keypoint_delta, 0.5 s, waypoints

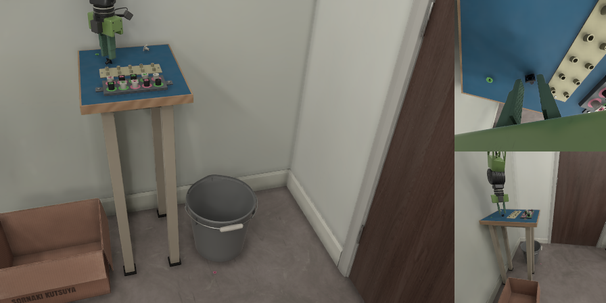R -365 581 1320, -2 100 -2, 79 0 -61, 26. Camera 1401, 2 58 81, 100 -4 0

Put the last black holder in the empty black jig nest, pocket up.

R516495522459491454466491448
